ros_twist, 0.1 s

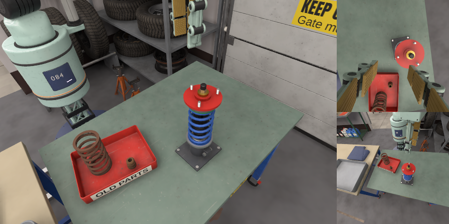R 793 237 454, 2 0 -100, 95 -32 2, 70. Camera 1141 -109 665, -56 43 -71, 66 75 -6

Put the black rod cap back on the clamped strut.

twist: {linear: {x: 0.000, y: 0.001, z: 0.000}, angular: {x: 0.00, y: 0.00, z: 0.00}}
gripper: {position: 0.070}
